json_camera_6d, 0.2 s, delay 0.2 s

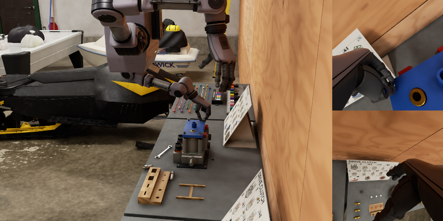R 152 -108 1198, -33 75 58, 62 63 -47, 96, tips 15 -12 123, 26 105 124, 5 106 125, -16 106 122, -40 102 103. L 210 47 2138, 3 94 34, -100 -1 9, 5, tips 15 -34 124, 21 -56 126, 5 -51 124, -12 -43 56, -28 -39 51. Base. Camera 1753, -2 -94 -33
{"right": {"position": [0.152, -0.108, 1.198], "rotation": [0.714, -0.203, 0.670, 0.617, 0.635, -0.465], "gripper": 0.096, "thumb": [0.015, -0.012, 0.123], "index": [0.026, 0.105, 0.124], "middle": [0.005, 0.106, 0.125], "ring": [-0.016, 0.106, 0.122], "little": [-0.040, 0.102, 0.103]}, "left": {"position": [0.210, 0.047, 2.138], "rotation": [-0.090, 0.343, -0.935, -0.996, -0.007, 0.093], "gripper": 0.005, "thumb": [0.015, -0.034, 0.124], "index": [0.021, -0.056, 0.126], "middle": [0.005, -0.051, 0.124], "ring": [-0.012, -0.043, 0.056], "little": [-0.028, -0.039, 0.051]}, "base": [0.000, 0.000, 0.000]}

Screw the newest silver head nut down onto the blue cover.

{"right": {"position": [0.152, -0.108, 1.198], "rotation": [0.714, -0.203, 0.670, 0.617, 0.634, -0.466], "gripper": 0.096, "thumb": [0.015, -0.012, 0.123], "index": [0.026, 0.105, 0.124], "middle": [0.005, 0.106, 0.125], "ring": [-0.016, 0.106, 0.122], "little": [-0.040, 0.102, 0.103]}, "left": {"position": [0.208, 0.047, 2.139], "rotation": [-0.806, 0.221, -0.548, -0.591, -0.259, 0.764], "gripper": 0.000, "thumb": [0.016, -0.045, 0.120], "index": [0.020, -0.045, 0.122], "middle": [0.005, -0.047, 0.122], "ring": [-0.012, -0.042, 0.056], "little": [-0.028, -0.040, 0.051]}, "base": [0.000, 0.000, 0.000]}
